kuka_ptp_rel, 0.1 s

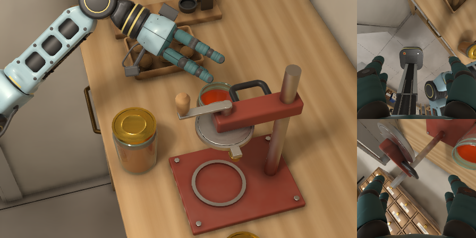R joints 34 -11 24 95 103 74 89, 521 -516 251, 12 -92 -38, 64 36 -68, 112, tips 19 -65 132, 19 65 131, -19 65 131, -19 -65 131. L joints 108 -7 -84 59 -76 102 -21, 461 -91 346, 0 0 -100, 0 -100 0, 112, tips 19 66 131, 19 -66 131, -19 -66 131, -19 66 131. Torso joints 824. Camera -98 -801 954, 54 30 -78, 49 -87 0

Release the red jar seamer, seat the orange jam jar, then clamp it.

R: PTP_REL {A1 -4.90, A2 0.66, A3 -3.67, A4 3.04, A5 0.38, A6 0.36, A7 5.67}
R: GRIP(111.5)
